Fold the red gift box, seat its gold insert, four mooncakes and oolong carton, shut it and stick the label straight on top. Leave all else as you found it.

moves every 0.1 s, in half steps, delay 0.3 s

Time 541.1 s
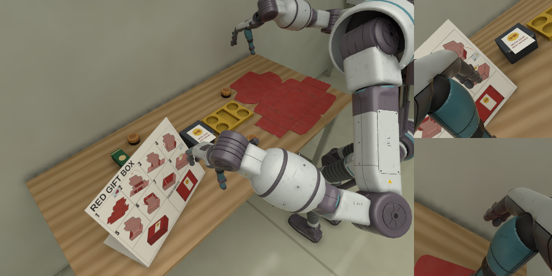C546 R543674583500600500435500576119t521486652i530630654m506630655e664654603 L496683385500600500565500424119t521513652i530370654m506370654e611669337

hold
B497500500
B487498501
B474496503
B461495504
B451494505
B442492505
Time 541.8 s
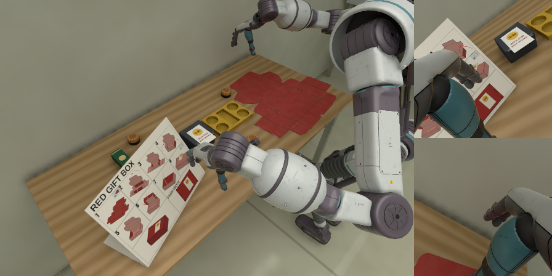C546 R545675580501600499435501576119t521486652i530630654m506630655e667654600 L499683382501600500565499424119t521513652i530370654m506370654e615669334

B436491506
B434491507
B434491507
B437491506
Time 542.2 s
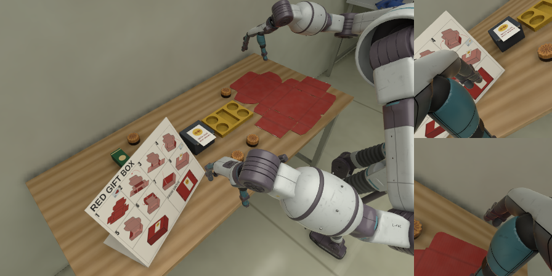C546 R561674562500600500433500575119t521486652i530630654m506630655e682654585 L518683364500600500566500425119t521513652i530370654m506370654e634669318

B442492505
B450493505
B460495504
B473496503
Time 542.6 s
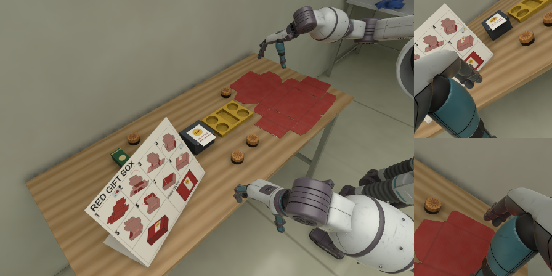C546 R578673545500600500432500574119t521486652i530630654m506630655e696654572 L538683345500600501567500426119t521513652i530370654m506370654e652669304

B486498501
hold
hold
hold
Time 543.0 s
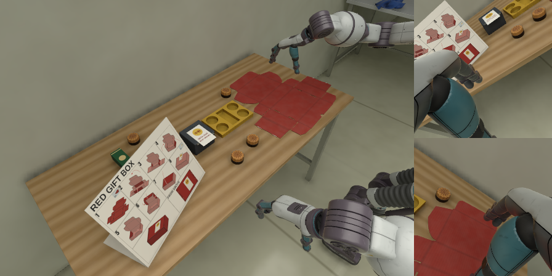C546 R589673533500600500431499573119t521486652i530630654m506630655e707654560 L551682334500600501568501427119t521514652i530370654m506370654e667669292

hold
hold
hold
hold
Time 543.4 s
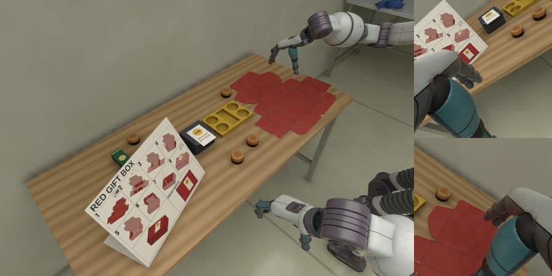C546 R588674534500600500431500573119t521486652i530630654m506630655e708654560 L550683335500600500568500427119t521514652i530370654m506370654e667669292

hold
hold
Ri498500500m500490500
Ri496500500m500463493
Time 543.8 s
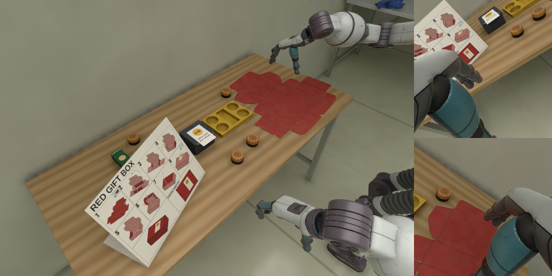C546 R588674534500600500431500573119t521486652i530630654m506630655e708654560 L550683334500600500568500427119t521514652i530370654m506370654e667669292

Ri493500499m501436468
Ri494500499m502441450
Rm503467450
Rm502489471
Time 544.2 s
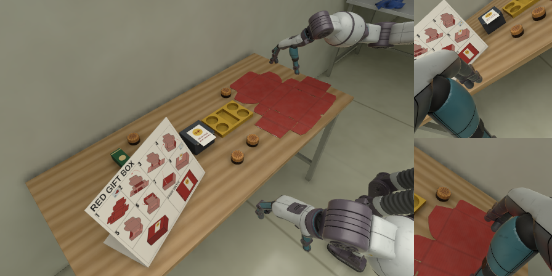C546 R588674534500600500431500573109t521486652i527629653m505602651e708654560 L550683334500600500568500427119t521514652i530370654m506370654e667669292

hold
Rm500499497
hold
Rm500500499
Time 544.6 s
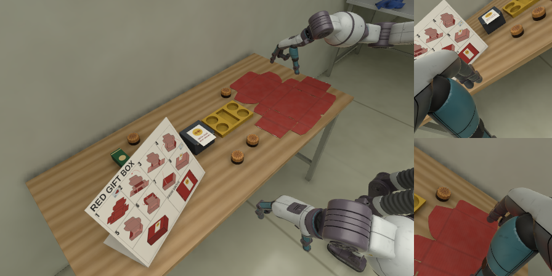C546 R588674534500600500431500573085t521486652i522629653m509554594e708654560 L550683334500600500568500427119t521514652i530370654m506370654e667669292

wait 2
R493504509498500499500t500503501i500498501 L512506539505500495500t500499500i500501500m500501500
R486510519497498497500t500502501i499495502 L523510579513500491500t500496501i500503501
R482514526t500504501 L527512603515500490500t500481504i500513503m500509500
R482516526497498497500t500505501i500489502m500500499 L527512603515502490500t500496501i500504501m500503500
R485514525497500497500t500503500i500499500m500501500 L528514601517502490500i500501500m500504500
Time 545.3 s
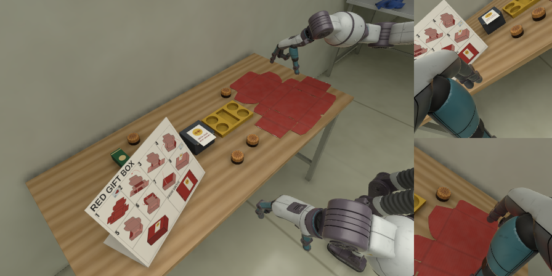C546 R588674534500600500431500573085t521487652i522629653m508554593e708654560 L551683336501600502568500427119t521513652i530371654m506370654e667670292

R483512522497500497500t500505500i500499500m500501500 L530514600517500490500t500500499i500498499m500501500
R483512522499498498500t500503501i500499500m500500501 L530514600517500490500t500502499i500499499
R485514525497498497500t500512502i501487502m500499497 L528514599517500490500t500498499i500502499m500504500e493534531
R485514525t500503500i500498500m500499500 L528514599517502490500t500499500i500504500m500505500e493536533
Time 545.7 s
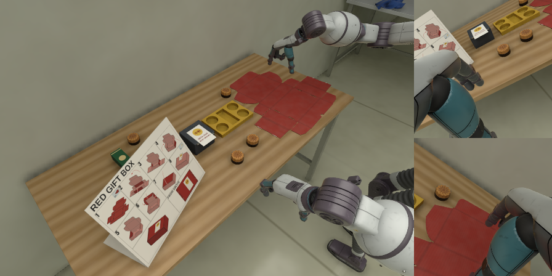C546 R585677539503600497431504572074t522492653i521620655m509554593e707654559 L557686358508599512568503427108t521505654i530378655m506375655e666674296

R485514525497500497500i500499499 L528514601517502490500t500491501i500505501m500503500e492536535
R483512524497498497500t499499499 L528514599517500490500t500478502i500513502m500507500
R483512524t500502499i500498499 L528514599517500490500t500498500i500502500m500503500
R483514524498498499500t500503500i500496500 L528514599517500490500t500503499i500500499m500504500
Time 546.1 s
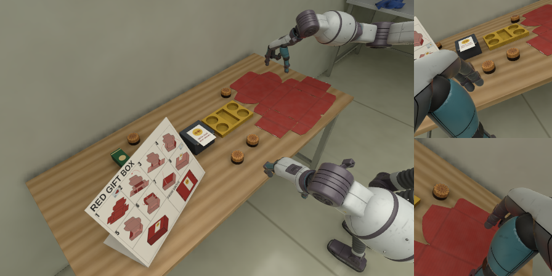C546 R581680544505600495430507571062t522501655i522614656m509554591e705653559 L564688379515596523568506427104t522504653i530380655m506380654e665681301

R485514525497498497500t500504500i500495500e492492500 L528514599517500490500t500506498i500498498m500503500
R483514524t500505500i500495500e489490501 L528514599517500490500t500500499i500502499m500504500
R483512524497500497500i500495500 L528514601517502490500t500497500i500504500m500504500
R485514523497500497500t500504500 L528514601515502490500t500493501i500505501e497542555
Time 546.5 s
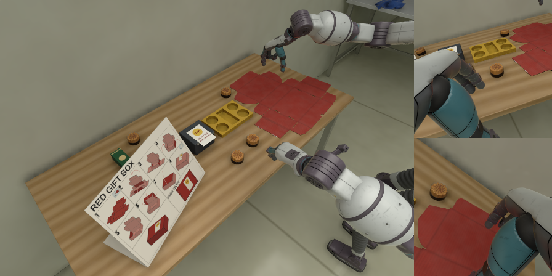C546 R578682549508599493429510570062t522501653i522614655m508554593e703653558 L570691400522592533568510428090t521496654i530385655m506384654e664687308

R483512524497498497500t500504500i500496500 L528512599515500490500t500485500i500510501m500505500
R483514524t500504500i500496499 L528514599517500490500t500499500i500502500m500502500
R485516523497498497500t500504500i500495496 L528516599517500490500t500500499i500501500m500502500
R485512523t500504498i500496495 L528516599517500490500t500489499i500508499m500507499e508540567
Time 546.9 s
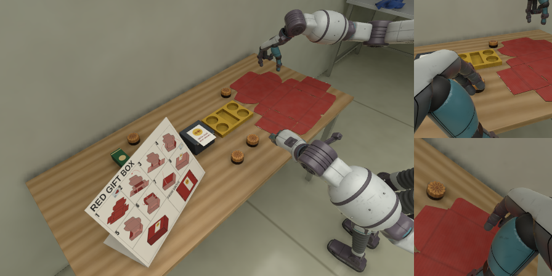C546 R575685554510599490429514569054t522506653i522608655m508554593e700651558 L576694421529586543568512428084t522494654i530389655m506389654e662695318

R483512524499500498500t500504496i500497493 L528514599517500490500t500498500i500502500m500503500e512540570
R483514524497500497500t500505493i500497494 L529516602517500490500i500502500m500504500e515538573
R483512524t500504493i501497493 L528514601515500490500t500503500i500501500e517534573
R483512524498498499500i501497494 L528516599515500490500t500501500i500500499m499500500
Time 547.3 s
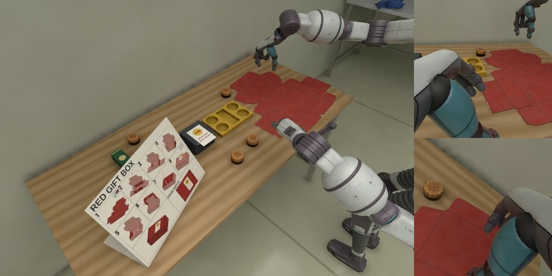C546 R571688559513598488429517568045t522512652i522600650m508554593e697650557 L583696445536577553569516430065t522482653i530398655m506396654e663705334

R485514525499498498500t501504492i501497493 L528516599515500490500t500492500i500504500m500501500e511522557
R485514525497498497500t502505490i501497494 L529516602517500490500t500499500i500501500e493512531
R483514522497498497500t501505491i501496495 L528514599517500492500t500497500i500505500m500505500e485508523
R483514522497498497500t501504494 L528516599517500492500t500498500i500504500m500505500e480506519
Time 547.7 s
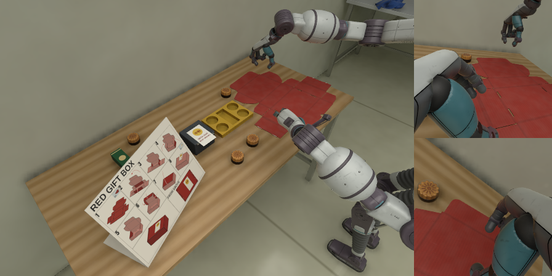C546 R568690563515598486429520567038t522517645i523596642m508554593e694649556 L589699463542569560570518431067t522485653i530399655m506397654e665710345

R483512524t500504501i500496499m500500499 L528516599517498490500t500496500i500505500m500505500e484508529
R484512527499500498500t501511499i502489497m500500497 L528516599515498490500i500504500m500505500e492512543
R486514521497500497500t500500499i500498500m500501500 L528516593515500490500t500497500m500501500e484508535
R490508514t501500498i500501501 L516510561t500488498i500508499m500504499e481502515
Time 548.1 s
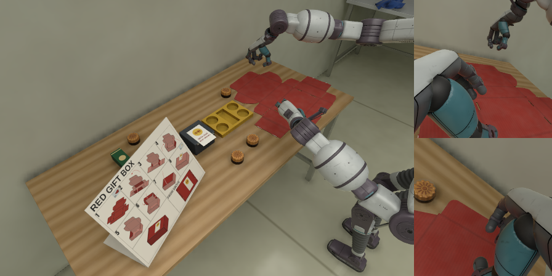C546 R565693568518597484428524565029t524524634i524592635m508554593e689647554 L595701485546559566571521432059t522481653i530403655m506401654e662712352

Rt500498499m500500502 L504506522t499500500i500501500m500501500e490498499
Lt500502500m500502500e501500496
hold
Lt500502500
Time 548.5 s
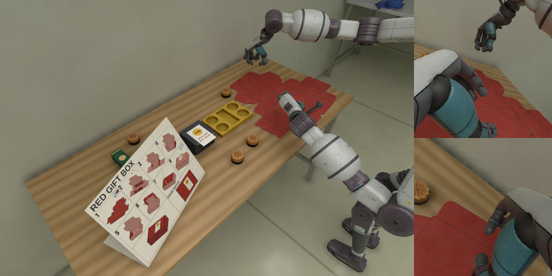C546 R562696573520596482429527565024t524527634i525588635m508555592e685645552 L601704503550549571572522434044t522473653i530410654m506406654e658714358

Li500499500
R499502502 L498502499
R499502502 L498502499
hold
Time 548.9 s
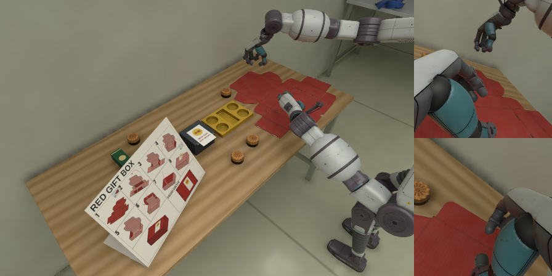C546 R562696572519596482428526565023t524528633i525588635m508554593e685645552 L601703503550549572572522434049t521477653i530408655m506407654e658714358

hold
L501538502500498500500
L505574504
R500500500 L506580502
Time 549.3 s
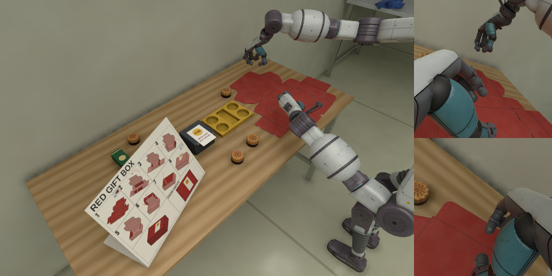C546 R562696573519596482429526565023t524528633i525588635m508554593e685645552 L600704503550549572572522434050t521477653i530407655m506407654e658714358

L502560501
L502546501500498500500
L502540501
L500534500
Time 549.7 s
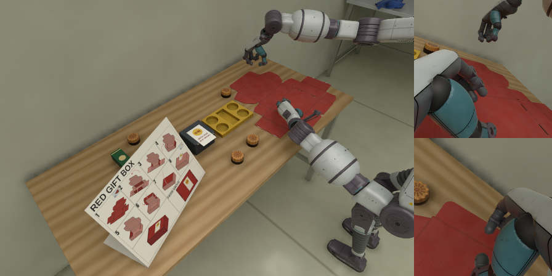C546 R562696573519597482429526565023t524528633i525588635m508554593e685645552 L601717504549549572573523435050t521477653i530407655m506407654e660713356

L500530500
L502524501
Lt493502500
L501520502t491503500m498501501
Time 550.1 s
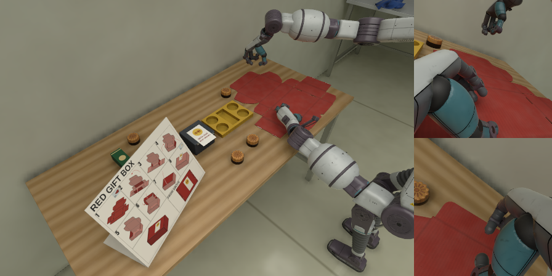C546 R562696573519597482429526565023t524528633i525588635m508554593e685645552 L601723503549548573573522436049t526476653i530407655m506407654e661713356

Lt490504500
Lt489504500m498502501
L506524500t487504500m497502501e510502503
L512528495498502499500t486505500e511502497
L520528489496506499500t485506500e510498488
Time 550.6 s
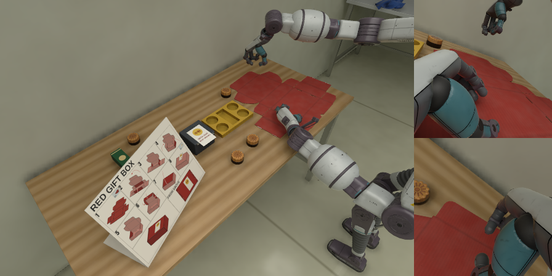C546 R562696572519597482429526565023t524528633i525588635m508554593e685645552 L601723503549548573573523436048t528475653i530407655m507406654e661713356

L525528484496508499500t483508500m497505500
L531528480494510498500t482512500m497509500
L536528475494510498500t482516500m497513498
L537526471492510498500t481521501m497516498
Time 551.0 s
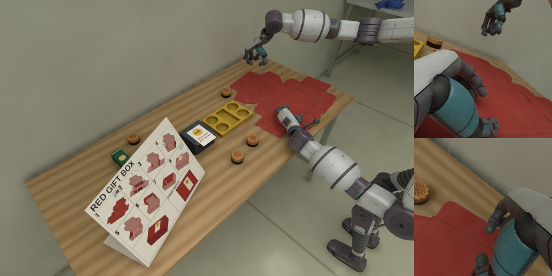C546 R562696572519596482429526565023t524528633i525588635m508554593e685645552 L603723501549547573572524436046t527469652i530407655m507399656e663713354

L537526471492510498500t481524501m497518497
Lt480526500m497519496
L515528490t480527499m498519496
Lt479529499m498520495
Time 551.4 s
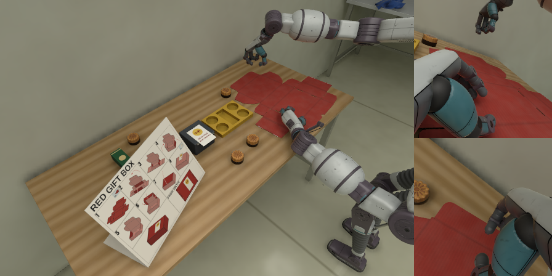C546 R562696573519596482429526565023t524528633i525588635m508554593e685645552 L607723498552547571570525433043t525466652i530407655m506398656e664711350

L509530496t479529499m499518496
Lt478529498m499517496
R495506503 Lt478530498m499516496
R481534515503500503500 L512526495494500500500t477531497
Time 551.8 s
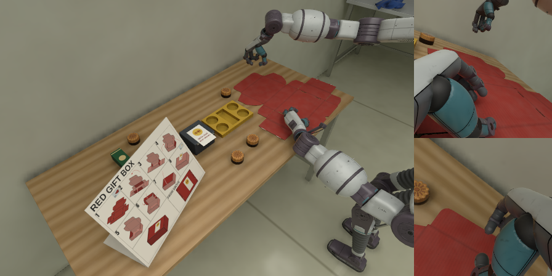C546 R562696573519596482429526565023t524528633i525588635m508554593e685645552 L609723496553547570568525431044t524470652i530407655m505404655e664711347

R465566530505498505500 L514520494t477532497m499514496
R456586538507498506500 L514514494494498500500t477532496m499510497
R456584539506500508500 L511510497496498501500t477531495m500505498
R464576533506500508500 L509506496498498501500t486523498i500501500m500496501
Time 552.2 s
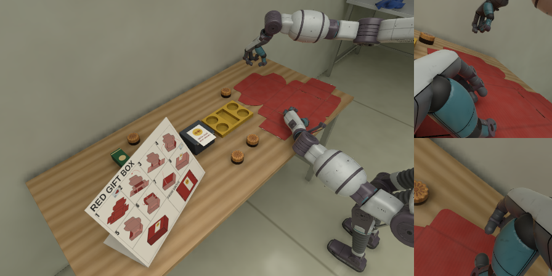C546 R561698574519597483428525565023t524528633i525588635m508554593e684646551 L609723496554547570569524431043t524472653i530407655m505411654e664711347

R472564525507500506500 L509502496499498502500t498497499i500507499m501492502
R481550515 L511500499t502476496i500516497m501497501
R489538509505500504500 L508492500501496502500t504461491i500522494m501510498
R496530507 L504484501501496502500t501501501i500492502m500493502
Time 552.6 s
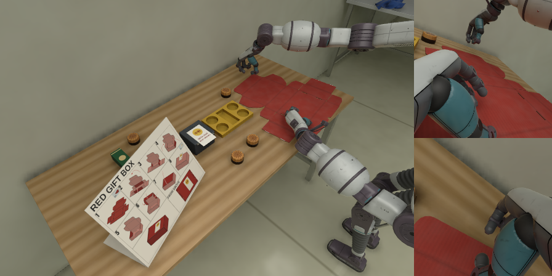C546 R552715581515598486427521565023t524528633i525588635m508554593e675648543 L610721495553548570570522432050t520483653i530407655m505419651e666711347

R499530502501500502500 L504484499499496502500i500484503
R501530498 L504486499499496502500t499521504
R501530498 L505486497
R500520500
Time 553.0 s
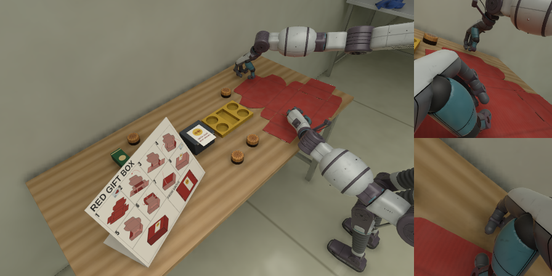C546 R550724584514598488427518566023t524528633i525588635m508554593e671649539 L612720495551548571572522434016t522457649i530423652m506418652e669710346

hold
L499504502
R502514499
hold
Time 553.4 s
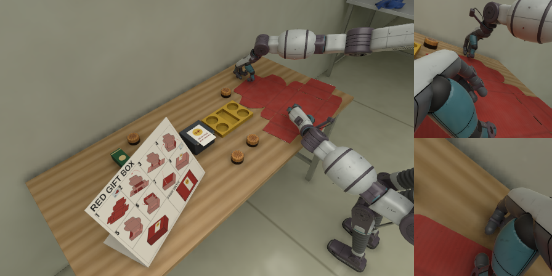C546 R549727584512599489426517566022t524528633i525587634m508554593e670650537 L613717494549549572573523435050t521477653i530407654m505407655e670710346

Ri499503502
L500502500
Ri499503503
Ri499504503
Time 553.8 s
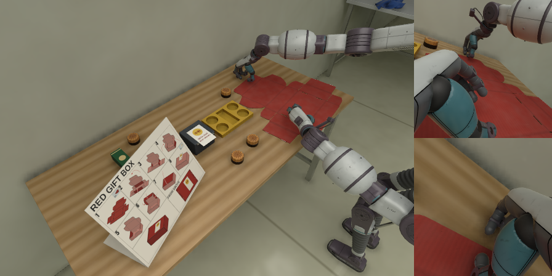C546 R549727584512599489426516566022t524528633i525587634m508554593e670650538 L613717494549549572573523435050t521477653i530407654m505407655e670710346

hold
Ri499504503
hold
R505514495i499505503e501498502
R514514487497500495500
R522514481
R527516478495500495500
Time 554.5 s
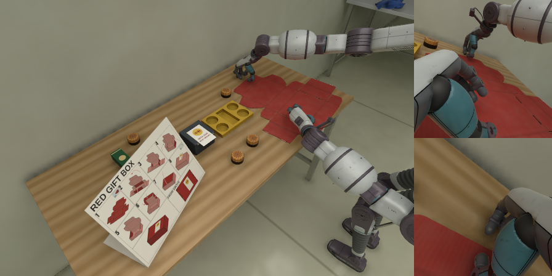C546 R549727584511599489426516566022t524528633i525587635m508554593e671651538 L613717494549549572573523435050t521477653i530407654m505407655e670710346

R527516478495498495500
R527516478496500493500i500500502
R524516482496500493500i500499502
R518514486
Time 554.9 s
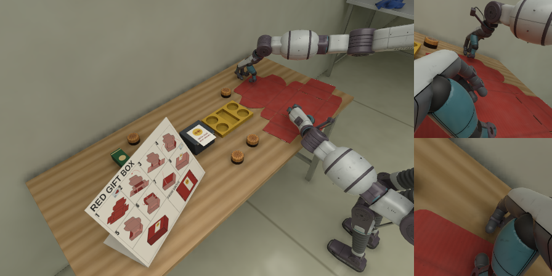C546 R552727581512599489426516566024t524528633i525591635m508554593e676653541 L613717494549549572573523435050t521477653i530407654m505407655e670710346

R510508494497500497500i500498502
R501504502500500500500
R496500505i500498501
hold
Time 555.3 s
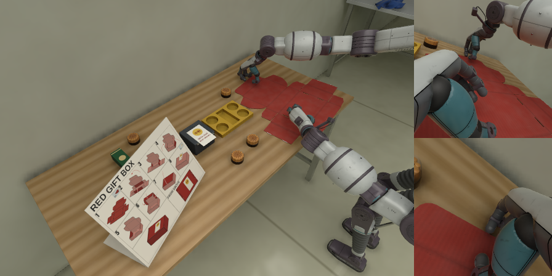C546 R556727578513598488427518565024t524528633i525590635m508554593e680655543 L613717494549549572573523435050t521477653i530407654m505407655e670710346

hold
Ri500500499 L500502500
hold
hold
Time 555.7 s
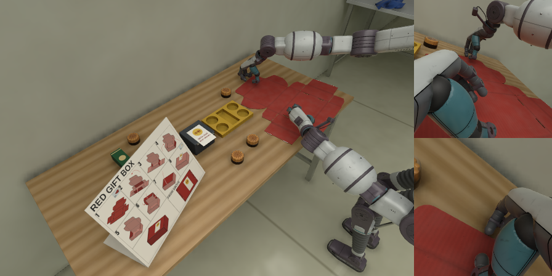C546 R555726578513598488426517566023t524528633i525588637m508554593e680655543 L613717495549549572573523435050t521477653i530407654m505407655e670710346

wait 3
R489502495500498500500 L498514499500498500500
R480502490500496500500 L494526500
R476504489502496501500 L492534500500496500500
R479508492502496501500 L490530499e509502507
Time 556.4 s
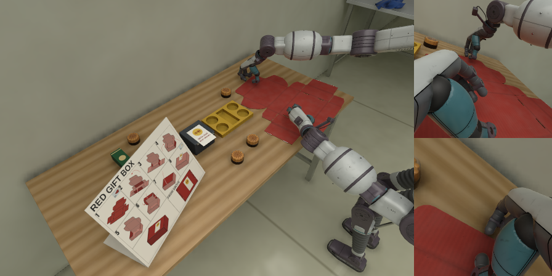C546 R555726578513598488427518565022t524528633i525588636m508554593e680655543 L613717495549549572573523435050t521477653i530407654m505407655e670710346

R488512497 L494532500500496500500
R494516498i500501500 L494532500
L496532501t494500500m500499500
L497528503t491501500
